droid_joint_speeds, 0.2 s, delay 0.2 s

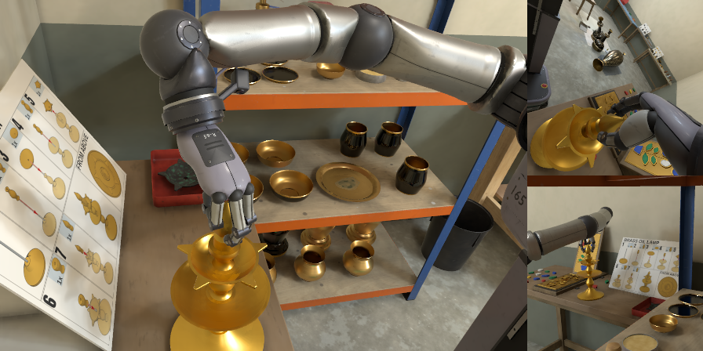R joints 102 13 83 51 -42 -89 -82, 532 40 243, 0 0 -100, -51 86 0, 29, tips 13 17 105, 20 59 106, 5 60 106, -9 34 55. Torso joints 768. Base. Camera 549 392 578, -12 -79 -60, -99 7 10

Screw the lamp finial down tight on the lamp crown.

[0.00, 0.00, 0.00, 0.00, 0.00, 0.00, 0.00, 0.86, 0.005, 0.059, -0.009, 0.000, -0.026, -0.004, 0.000, -0.023, -0.007, 0.000, 0.000, -0.016, 0.000, 0.000, 0.000, 0.00]
